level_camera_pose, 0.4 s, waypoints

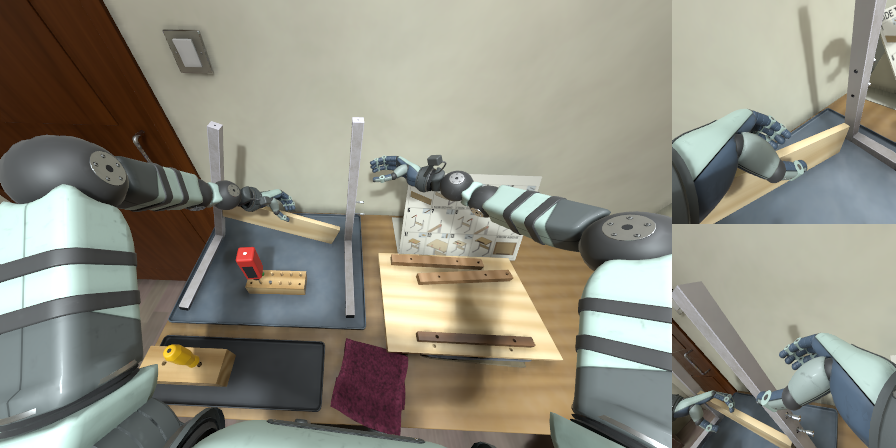R 112 365 507, -97 25 1, 1 0 100, 55, tips 13 6 105, 18 73 105, 4 73 105, -10 73 102. L -140 504 481, 52 85 -8, -19 2 -98, 36, tips 13 -15 104, 18 -63 105, 4 -65 105, -10 -66 102. Base. Head 6 48. Camera 698, 1 76 65, 100 -1 0
R528591377403525501501500600055t500500500i500500500m500500500r500500500 L465626370552585492481502402036t500500500i500500500m500500500r500500500 B500500500 E500500

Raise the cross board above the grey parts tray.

R528591378403525502502499600054 L488644379513599498496499400040t500503500i500498500
